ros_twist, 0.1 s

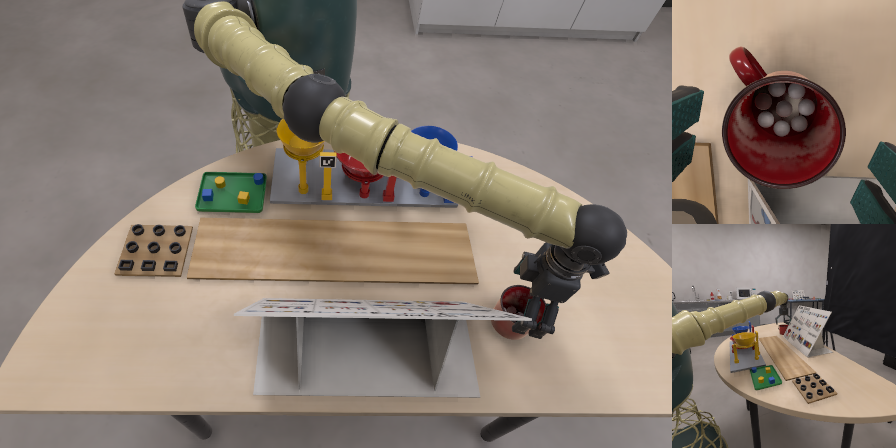R 960 155 94, -1 -1 -100, 81 -59 0, 112. Camera 1149 -330 827, -53 24 -81, 36 93 4

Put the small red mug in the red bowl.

twist: {linear: {x: -0.002, y: 0.000, z: -0.006}, angular: {x: 0.00, y: 0.00, z: 0.00}}
gripper: {position: 0.112}
